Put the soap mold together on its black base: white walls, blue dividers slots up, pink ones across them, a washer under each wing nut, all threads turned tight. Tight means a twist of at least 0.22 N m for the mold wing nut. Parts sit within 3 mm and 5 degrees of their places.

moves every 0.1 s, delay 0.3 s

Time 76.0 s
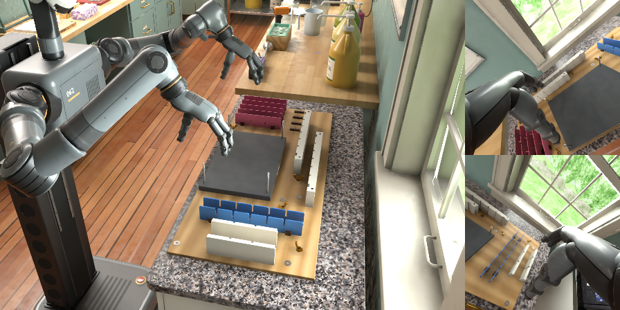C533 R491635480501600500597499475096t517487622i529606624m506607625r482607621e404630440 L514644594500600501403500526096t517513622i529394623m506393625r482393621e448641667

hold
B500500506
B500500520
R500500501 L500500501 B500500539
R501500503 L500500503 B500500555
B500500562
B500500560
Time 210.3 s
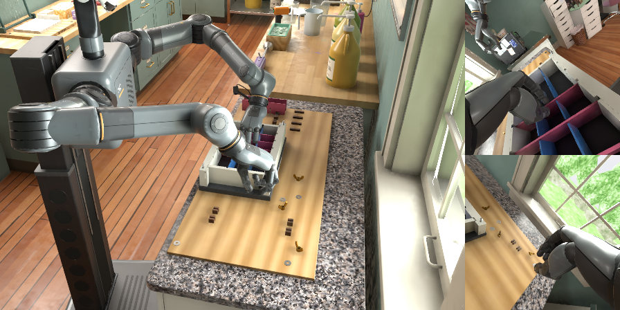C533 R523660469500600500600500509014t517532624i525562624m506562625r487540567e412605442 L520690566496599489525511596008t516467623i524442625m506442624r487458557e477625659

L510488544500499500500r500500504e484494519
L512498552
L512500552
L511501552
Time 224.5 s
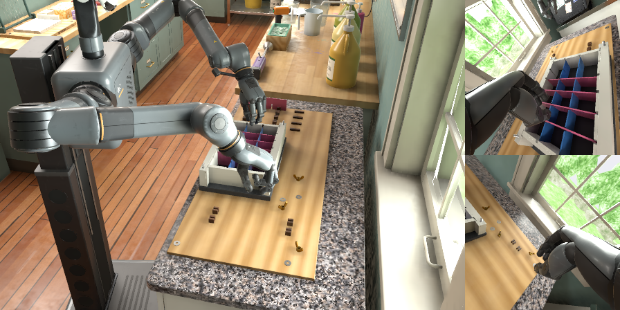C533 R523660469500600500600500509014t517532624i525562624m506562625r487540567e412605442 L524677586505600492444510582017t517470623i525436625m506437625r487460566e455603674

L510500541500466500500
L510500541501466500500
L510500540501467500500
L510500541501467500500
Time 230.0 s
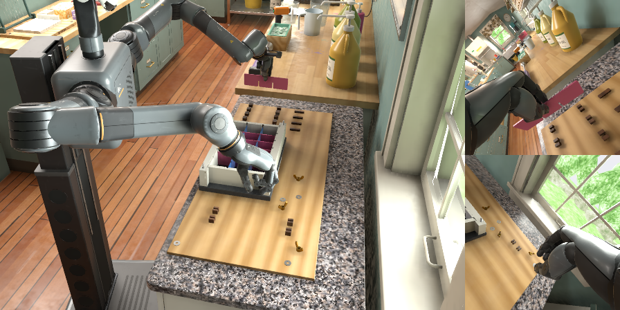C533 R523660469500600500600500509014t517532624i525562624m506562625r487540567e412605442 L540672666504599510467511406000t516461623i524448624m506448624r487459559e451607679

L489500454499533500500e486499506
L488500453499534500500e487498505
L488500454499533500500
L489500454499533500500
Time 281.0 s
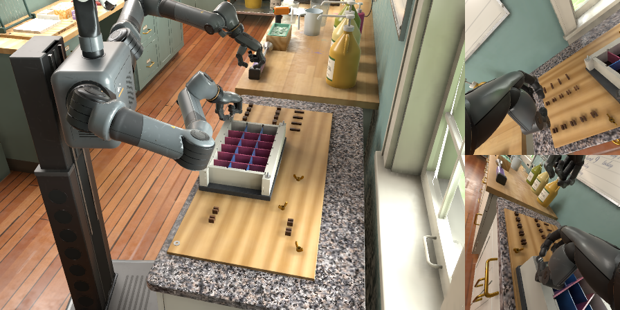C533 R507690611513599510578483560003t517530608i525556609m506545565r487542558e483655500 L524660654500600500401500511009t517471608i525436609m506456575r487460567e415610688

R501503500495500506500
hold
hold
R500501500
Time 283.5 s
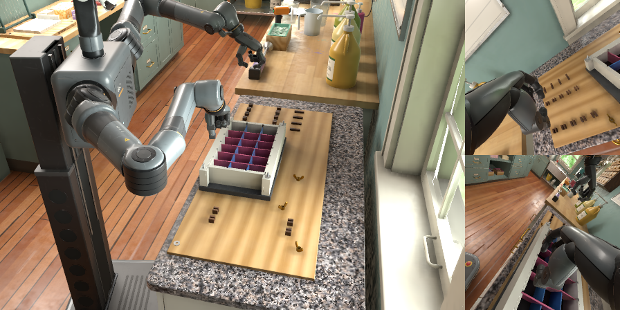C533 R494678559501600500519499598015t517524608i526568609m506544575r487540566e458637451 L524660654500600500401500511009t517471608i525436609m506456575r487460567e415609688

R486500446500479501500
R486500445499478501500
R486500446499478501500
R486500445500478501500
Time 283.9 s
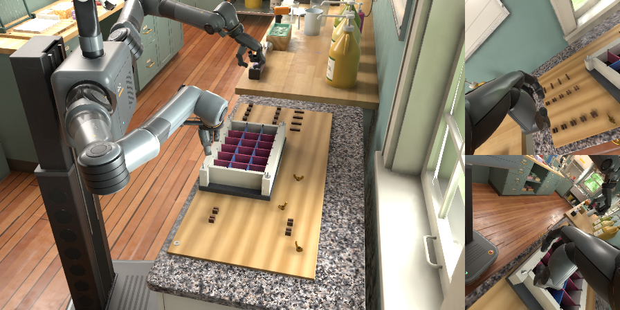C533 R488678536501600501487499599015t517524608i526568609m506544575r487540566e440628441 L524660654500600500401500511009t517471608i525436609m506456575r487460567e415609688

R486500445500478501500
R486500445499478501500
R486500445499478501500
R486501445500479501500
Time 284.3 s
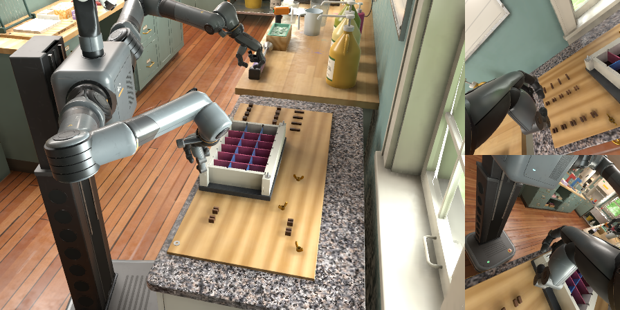C533 R482678513501600501457500590015t517524608i526568609m506544575r487540566e427619439 L524660654500600500401500511009t517471608i525436609m506456575r487460567e415609688

R486502445500479500500
R487506448499480500500
R489523461499484501500
R493541476499490501500
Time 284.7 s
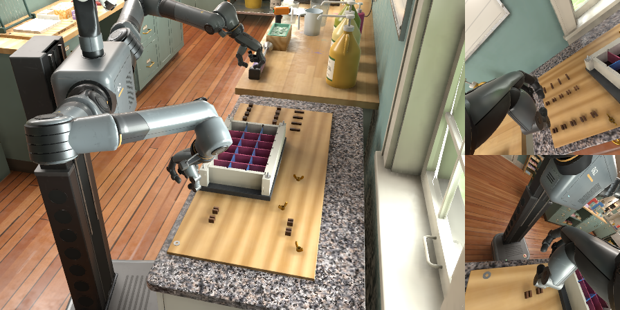C533 R477678490501600501431499572015t517524608i526568609m506544575r487540566e419610440 L524660654500600500401500511009t517471608i525436609m506456575r487460567e415609688

R497552489
R500553496
R500543499
R499530500
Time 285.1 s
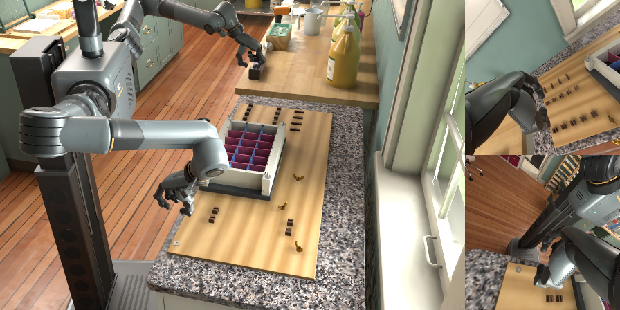C533 R472687473500600501416499554015t517524608i526568609m506544575r487540566e417609441 L524660654500600500401500511009t517471608i525436609m506456575r487460567e415609688

R499514501
R499504501
hold
hold
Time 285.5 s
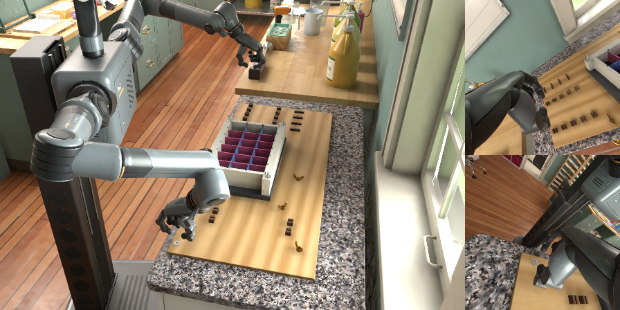C533 R472705472500600501416499554015t517524608i526568609m506544575r487540566e421619438 L525660654500600500401500511009t517471608i525436609m506456575r487460567e415609688

hold
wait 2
R500501500
R500503500
R500505500
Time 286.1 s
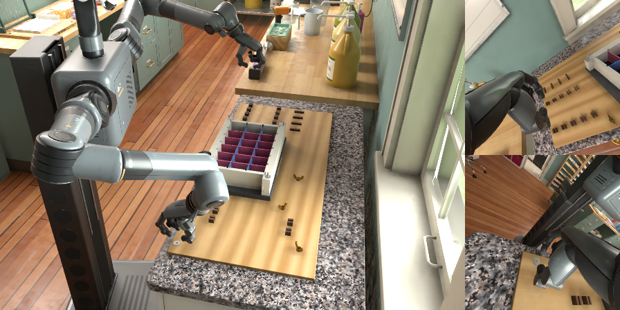C533 R472707473500600501416500554015t517524608i526568609m506544575r487540566e421620438 L524660654500600500401500511009t517471608i525436609m506456575r487460567e415609688

R499506501500499499500
R499505501
R499505500
R500505500
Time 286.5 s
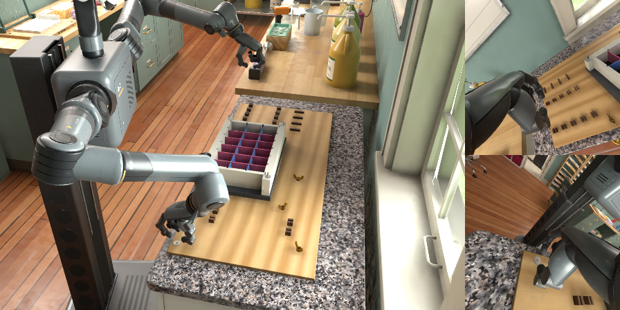C533 R472708473500600501416500554015t517524608i526568609m506544575r487540566e421621438 L524660654500600500401500511009t517471608i525436609m506456575r487460567e415609688

R500504500e502502500
R500504500e502501500
R500504500e502502500
R500505500e502502500
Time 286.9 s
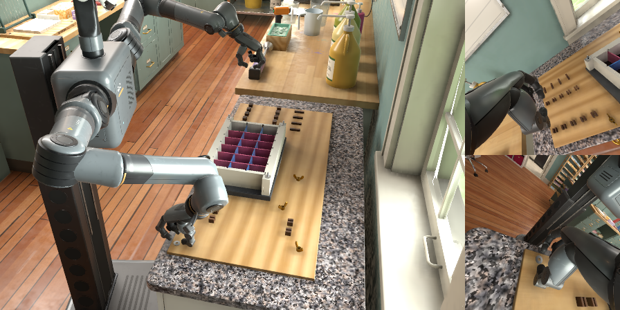C533 R472710473501600501415500553015t517524608i526568609m506544575r487540566e422622438 L524660654500600500401500511009t517471608i525436609m506456575r487460567e415609688

R500505500
R500499500
Ri500500501
R500500500
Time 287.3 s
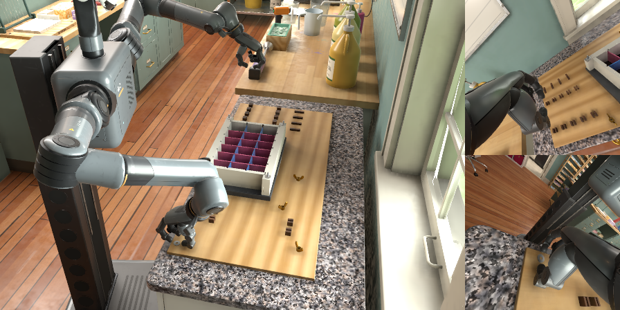C533 R472712473501600501415501553014t517525607i526568608m506544575r487540566e422622438 L524660654500600500401500511009t517471608i525436609m506456575r487460567e415609688

hold
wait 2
Rt500504500i499496500
Rt500505500i499495500
R500501500i499495500
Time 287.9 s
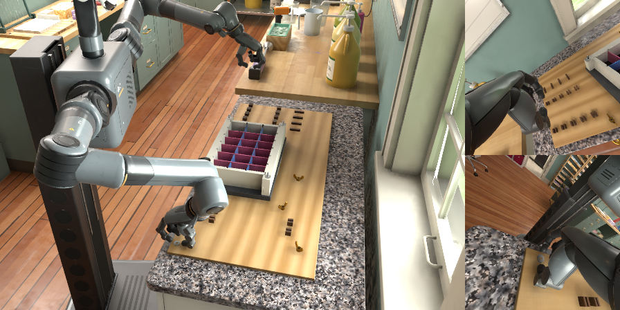C533 R472712473501600501415500553015t517524608i526568609m506544575r487540566e422622438 L524660654500600500401500511009t517471608i525436609m506456575r487460567e415609688

Ri499495500
Ri499495500
Rt500502500i499495500
Rt500502500i499495500
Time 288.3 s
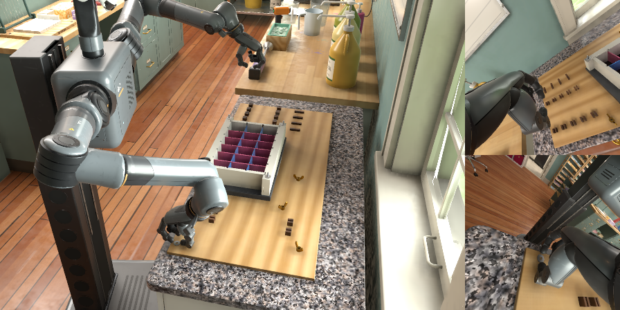C533 R472712473501600501415500553008t517529608i525563609m506544575r487540566e422622438 L524660654500600500401500511009t517471608i525436609m506456575r487460567e415609688

Rt500503500i499495500
Rt500499500i500499500
Rt500501499i500498498m500500499
Rt501503498i500497497m500500497r500500497
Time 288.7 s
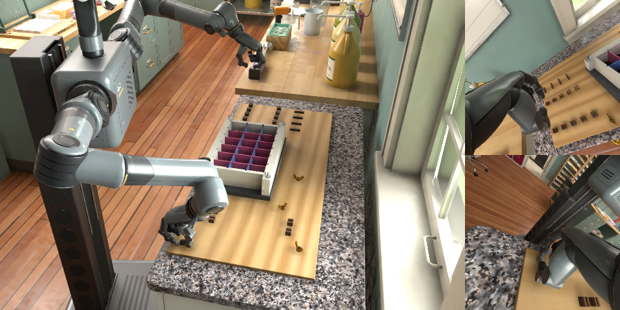C533 R472712473501600501415500553003t517530608i525557609m506544575r487540566e422622438 L524660654500600500401500511009t517471608i525436609m506456575r487460567e415609688

hold
Rt501505499i500495498m500500497r500500497
Rm500500497r500500497
Rt500504499m500500497r500500497
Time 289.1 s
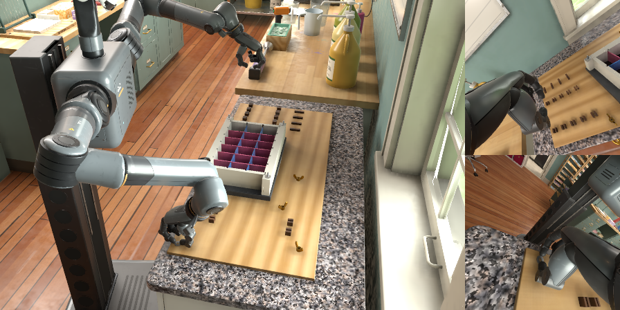C533 R472712473501600501415500553003t517530607i525557609m506544573r487540565e422622438 L524660654500600500401500511009t517471608i525436609m506456575r487460567e415609688

R500500500m500500497r500500497
R500497500
R500493500m500500497r500501498
R500490500
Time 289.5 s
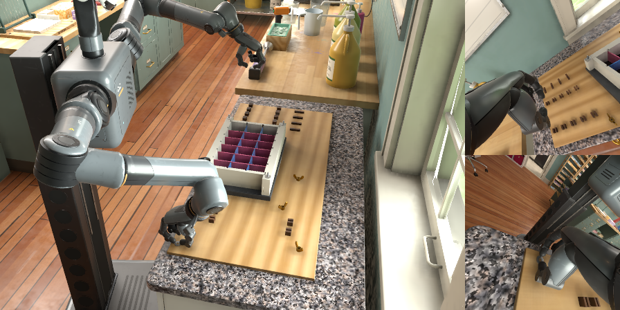C533 R472712473501600501415500553003t517530608i525557609m506544569r487540561e422622438 L524660654500600500401500511009t517471608i525436609m506456575r487460567e415609688

R500487500
R500478500t501505498m500501499r500501499
R500468500
R501457500
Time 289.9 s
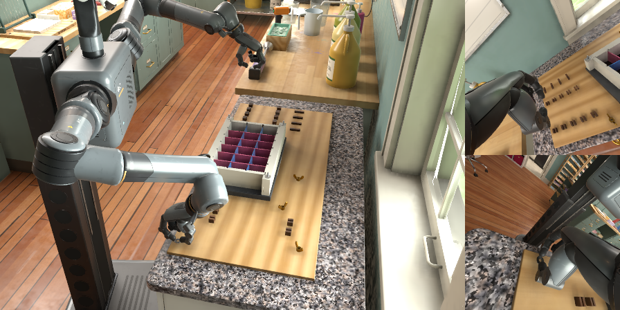C533 R472708473501600501415501553003t517530608i525557609m506544566r487541559e422620438 L524660654500600500401500511009t517471608i525436609m506456575r487460567e415609688

R501453502500501501500
R503454510501502502500
R506462521501503502500
R510479534502506503500
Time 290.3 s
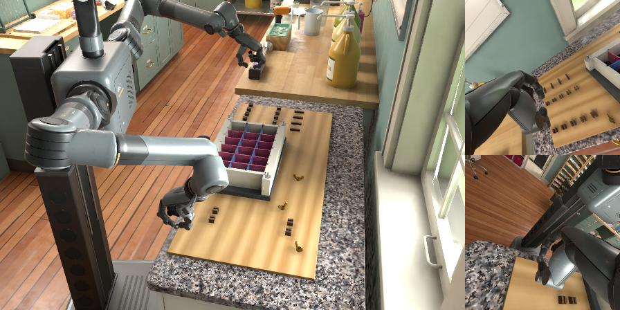C533 R472693473501600500415501553004t517530608i525557609m506545565r487542558e419613439 L524660654500600500401500511009t517471608i525436609m506456575r487460567e415609688

R513493544503508504500
R514500549503508505500
R514501549503508504500
R514501549504508503500
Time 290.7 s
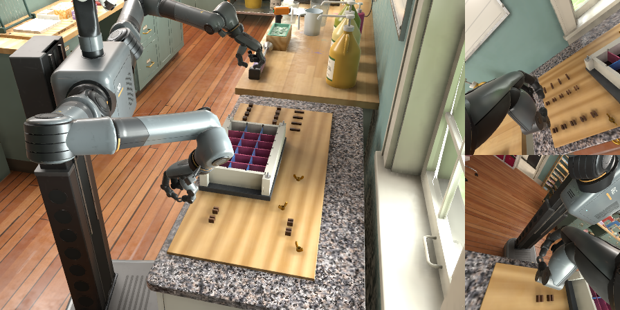C533 R475680484498600502419497559004t517530608i525557609m506545565r487542558e419611440 L524660654500600500401500511009t517471608i525436609m506456575r487460567e415609688

R513500550504509503500e529527504
R513500549504509503500e530522507
R513501549504509503500
R513502549504508503500
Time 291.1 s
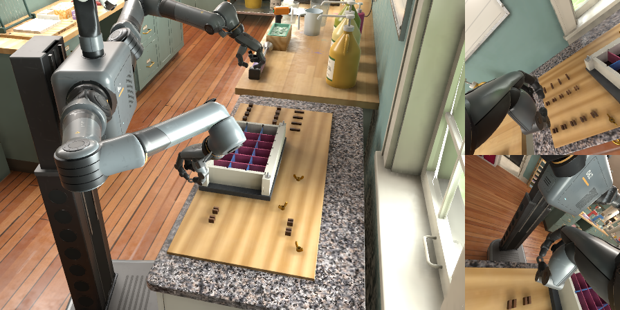C533 R480681505492599507427490567004t517530608i525557609m506545565r487542558e432625439 L525660654500600500401500511009t517471608i525436609m506456575r487460567e415609688

R513503545504508503500
R509508534503506502500
R505512519502504500500
R502509508
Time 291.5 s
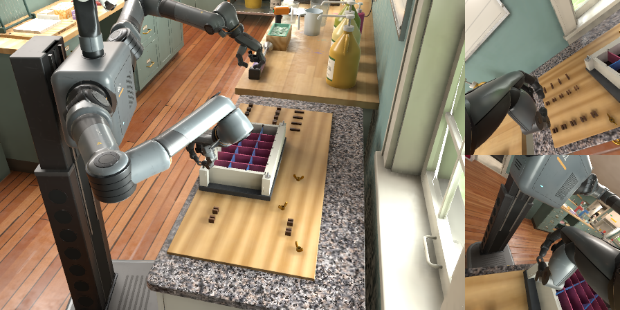C533 R485681527488598513436482575004t517530608i525557609m506545565r487542558e445635443 L524660654500600500401500511009t517471608i525436609m506456575r487460567e415610688

hold
hold
hold
hold
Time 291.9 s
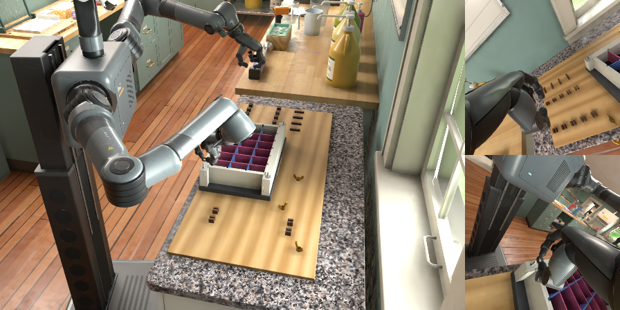C533 R487684534488598516440480578004t517530608i525557609m506545565r487542558e450641447 L524660654500600500401500511009t517471608i525436609m506456575r487460567e415609688

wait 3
R499502499
R499504499
R499505500
R499505500
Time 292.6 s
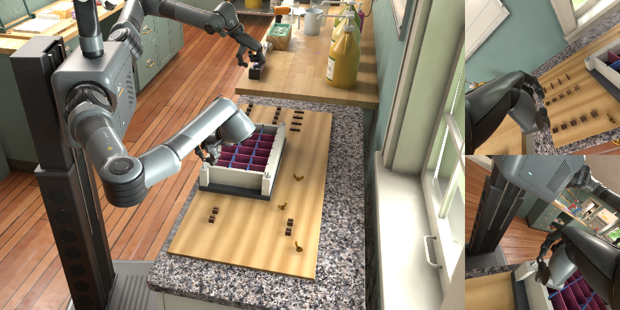C533 R487684534488598516440480578004t517530608i525557609m506545565r487542558e450641446 L524660654500600500401500511009t517471608i525436609m506456575r487460567e415609688

R499505500
R499504500
R499504500
R499504500
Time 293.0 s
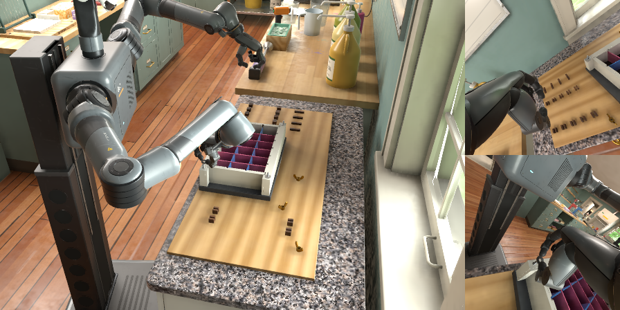C533 R487686534488598516440480578004t517530608i525557609m506545565r487542558e450642446 L524660654500600500401500511009t517471608i525436609m506456575r487460567e415609688

hold
R499501501
R499501502
R499501502
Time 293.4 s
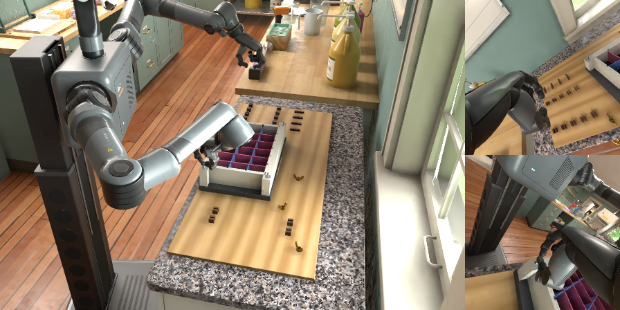C533 R487688534488598516440480578004t517530608i525556609m506545565r487542558e449643446 L524660654500600500401500511009t517471608i525436609m506456575r487460567e415609688

R499502501498500498500
R500503500496500496500
R500503500495500496500
R500504500494500496500
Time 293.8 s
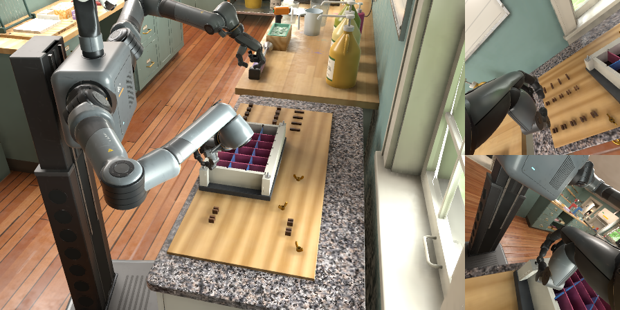C533 R487688534488598516440480578004t517530608i525556609m506545565r487542558e449643446 L524660654500600500401500511009t517471608i525436609m506456575r487460567e415609688

R499504500494500496500
R499504501495500496500
R500504501495500496500
R499504501495500496500
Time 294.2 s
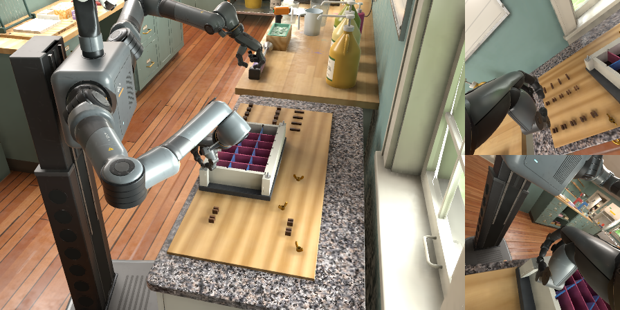C533 R487690534494599509440489579004t517530608i525556609m506545565r487542558e450642447 L524660654500600500401500511009t517471608i525436609m506456575r487460567e415609688

hold
hold
hold
Rt502504499i500497499
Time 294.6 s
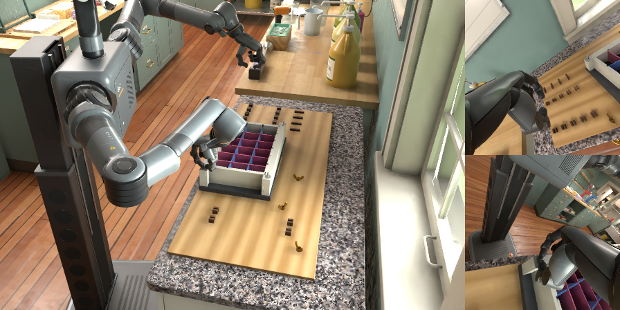C533 R487692534500600501439499579004t517530608i525556609m506545565r487542558e451641447 L524660654500600500401500511009t517471608i525436609m506456575r487460567e415609688

R500500499t500501500i500499500
R500499499t500499500i500501500
Rt500498500i500502500
R500499500t500497500i500503500
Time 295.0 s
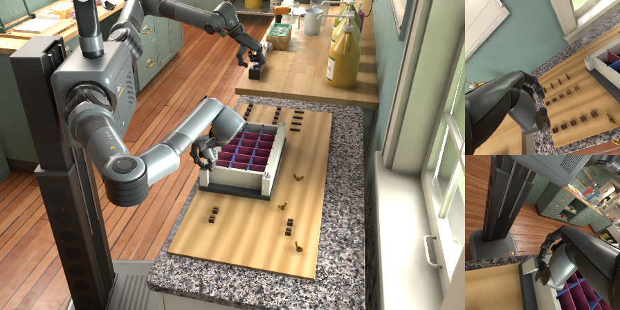C533 R487692534500600501439500579004t517530608i525556609m506545565r487542558e451641447 L524660654500600500401500511009t517471608i525436609m506456575r487460567e415609688

R500496500t500495500i501508500m500499503r500499502
R500484500i501508500m500500505r500499505e501491500
R502472498500501500500t501499500m500499507r500498506e500483498
R511469488500507500500m500500506r500499505e493481494
